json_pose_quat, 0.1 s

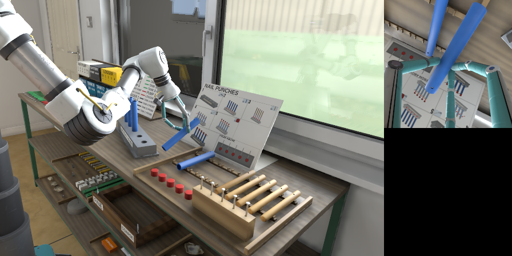R 632 -178 134, 41 -12 -91, 4 99 -11, 17, tips 0 -23 199, 5 10 196, -4 10 196. Base. Camera 27 -999 509, 58 74 -34, 80 -60 4
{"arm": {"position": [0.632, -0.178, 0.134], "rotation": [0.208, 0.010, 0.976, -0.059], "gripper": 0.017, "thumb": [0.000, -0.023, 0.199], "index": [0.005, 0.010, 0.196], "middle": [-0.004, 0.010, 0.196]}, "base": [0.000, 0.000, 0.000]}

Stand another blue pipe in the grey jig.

{"arm": {"position": [0.615, -0.121, 0.155], "rotation": [0.307, 0.039, 0.948, -0.073], "gripper": 0.002, "thumb": [0.000, -0.002, 0.193], "index": [-0.005, -0.003, 0.191], "middle": [0.005, -0.003, 0.191]}}
